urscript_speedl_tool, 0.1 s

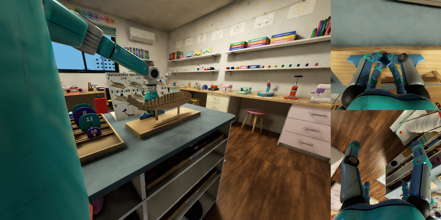R 353 -92 -64, 0 100 0, -62 0 78, 126, tips 0 -73 123, 72 0 123, 0 72 123, -72 0 123. L -70 204 595, 2 100 0, 6 0 100, 6, tips 0 9 122, 9 0 122, 0 -10 122, -10 0 122. Base. Head 52 17. Camera 1087, 0 30 95, 100 0 0

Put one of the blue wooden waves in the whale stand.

speedl(in_tool([0.000, 0.000, 0.000, 0.00, 0.00, 0.00]), a=5) # right
rq_move(0) # right
set_thumb([0.000, 0.000, 0.000]) # right
set_index([0.000, 0.000, 0.000]) # right
set_middle([0.000, 0.000, 0.000]) # right
set_ring([0.000, 0.000, 0.000]) # right
speedl(in_tool([0.000, 0.000, 0.000, 0.00, 0.00, 0.00]), a=5) # left
rq_move(244) # left
set_thumb([0.000, 0.022, 0.011]) # left
set_index([0.030, 0.000, 0.010]) # left
set_middle([0.000, -0.031, 0.010]) # left
set_ring([-0.031, 0.000, 0.011]) # left
set_base([0.000, 0.000, 0.00])
set_head([0.00, 0.00])
